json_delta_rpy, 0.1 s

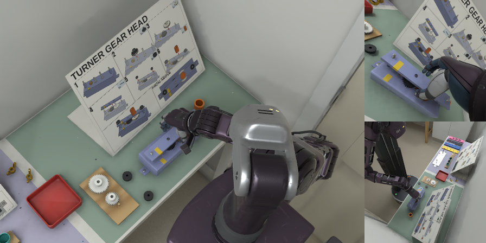R 387 -267 84, 0 1 -100, 100 1 0, 44, tips 13 11 104, 20 68 105, 5 68 106, -8 34 56, -18 33 50. Base. Camera 2 235 1323, 28 -39 -88, -72 -69 8

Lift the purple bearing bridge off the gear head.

{"arm": {"position": {"x": -0.1, "y": -0.1, "z": -0.7}, "grip": 0.50, "thumb": {"thumb_x": 0.0, "thumb_y": 6.1, "thumb_z": 0.0}, "index": {"index_x": 0.0, "index_y": -6.1, "index_z": 0.0}, "middle": {"middle_x": 0.0, "middle_y": -6.1, "middle_z": 0.0}}}
